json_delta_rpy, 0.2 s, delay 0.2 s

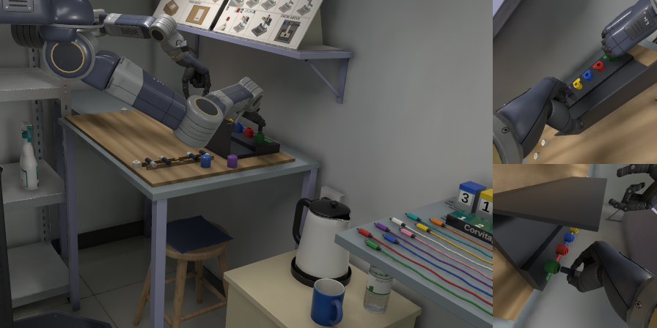R 702 -16 948, 80 13 -58, -16 99 1, 3, tips 16 34 124, 16 58 125, 7 45 63, -10 42 56, -22 42 51. L 553 149 1007, 0 0 -100, -100 0 0, 27, tips 15 -18 124, 15 -76 126, 7 -43 74, -10 -40 66, -21 -39 59. Base. Camera -171 -1325 1368, 51 79 -34, 85 -51 8

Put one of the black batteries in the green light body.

{"right": {"position": {"x": 0.7, "y": 0.5, "z": -2.7}, "rotation": {"roll": 0.2, "pitch": -0.1, "yaw": 0.0}, "grip": 0.00}, "left": {"grip": 0.27}}
